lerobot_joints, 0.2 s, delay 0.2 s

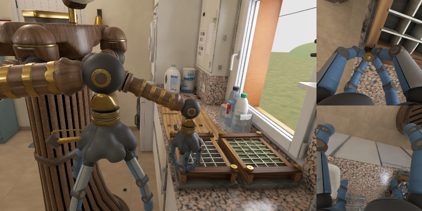R joints 74 96 -82 106 98 -96 -57, 616 -469 323, 0 0 -100, 0 100 0, 195, tips 0 -110 179, 109 0 179, 0 109 179, -109 0 179. L joints -66 96 111 95 -94 -69 -113, 664 -21 110, 0 0 -100, -5 100 0, 21, tips 0 21 179, 21 -5 179, -4 -20 179, -19 4 178. Torso joints 431. Base. Camera 895 -788 697, -41 84 -35, 89 45 4
{"right_j1.pos": 73.7, "right_j2.pos": 95.7, "right_j3.pos": -81.7, "right_j4.pos": 106.2, "right_j5.pos": 97.6, "right_j6.pos": -96.3, "right_j7.pos": -56.6, "right_grip.pos": 100, "right_thumb_x.pos": 0.0, "right_thumb_y.pos": -109.6, "right_thumb_z.pos": 178.9, "right_index_x.pos": 109.4, "right_index_y.pos": 0.0, "right_index_z.pos": 179.0, "right_middle_x.pos": 0.0, "right_middle_y.pos": 109.4, "right_middle_z.pos": 179.0, "right_ring_x.pos": -109.4, "right_ring_y.pos": 0.0, "right_ring_z.pos": 179.0, "left_j1.pos": -66.3, "left_j2.pos": 95.9, "left_j3.pos": 110.6, "left_j4.pos": 94.7, "left_j5.pos": -94.5, "left_j6.pos": -69.1, "left_j7.pos": -113.4, "left_grip.pos": 11, "left_thumb_x.pos": 0.0, "left_thumb_y.pos": 20.7, "left_thumb_z.pos": 178.5, "left_index_x.pos": 20.9, "left_index_y.pos": -5.4, "left_index_z.pos": 178.8, "left_middle_x.pos": -4.3, "left_middle_y.pos": -19.9, "left_middle_z.pos": 178.7, "left_ring_x.pos": -19.0, "left_ring_y.pos": 3.7, "left_ring_z.pos": 177.5, "t1.pos": 430.9, "forward.pos": 0.0, "left.pos": 0.0, "turn_left.pos": 0.0}

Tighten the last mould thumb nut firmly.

{"right_j1.pos": 73.7, "right_j2.pos": 95.7, "right_j3.pos": -81.7, "right_j4.pos": 106.2, "right_j5.pos": 97.6, "right_j6.pos": -96.3, "right_j7.pos": -56.6, "right_grip.pos": 100, "right_thumb_x.pos": 0.0, "right_thumb_y.pos": -109.6, "right_thumb_z.pos": 178.9, "right_index_x.pos": 109.4, "right_index_y.pos": 0.0, "right_index_z.pos": 179.0, "right_middle_x.pos": 0.0, "right_middle_y.pos": 109.4, "right_middle_z.pos": 179.0, "right_ring_x.pos": -109.4, "right_ring_y.pos": 0.0, "right_ring_z.pos": 179.0, "left_j1.pos": -66.4, "left_j2.pos": 95.7, "left_j3.pos": 110.4, "left_j4.pos": 94.5, "left_j5.pos": -94.3, "left_j6.pos": -69.3, "left_j7.pos": -111.4, "left_grip.pos": 4, "left_thumb_x.pos": 0.0, "left_thumb_y.pos": 11.8, "left_thumb_z.pos": 174.7, "left_index_x.pos": 7.6, "left_index_y.pos": 2.7, "left_index_z.pos": 173.0, "left_middle_x.pos": 1.2, "left_middle_y.pos": -7.0, "left_middle_z.pos": 172.7, "left_ring_x.pos": -8.9, "left_ring_y.pos": -1.9, "left_ring_z.pos": 172.4, "t1.pos": 431.0, "forward.pos": -0.1, "left.pos": 0.0, "turn_left.pos": 0.0}
